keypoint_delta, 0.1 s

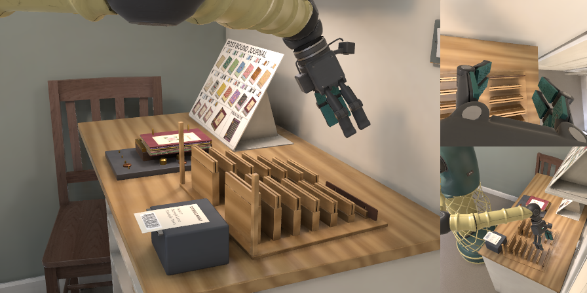R 248 269 962, 48 88 -1, 11 -7 -99, 90. Base. Camera 463, 0 31 95, 100 0 0

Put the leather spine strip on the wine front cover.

R517523530542491462478490464 B500500500
